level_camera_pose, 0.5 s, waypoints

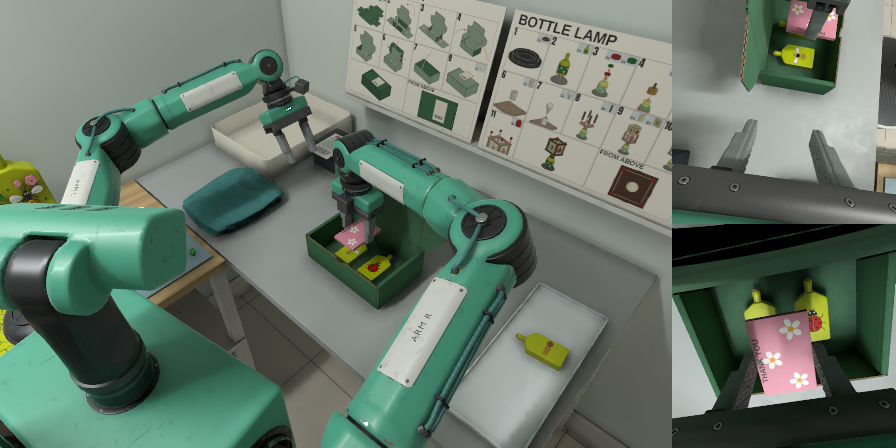R 10 723 768, -1 100 0, 68 0 -73, 59. L -115 629 944, 33 88 -35, -73 1 -68, 56. Base. Camera 837, -4 67 74, 100 5 0
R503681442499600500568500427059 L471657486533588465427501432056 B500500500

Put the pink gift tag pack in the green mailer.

R499700449499600501568501427045 L471657486533588466427500432056
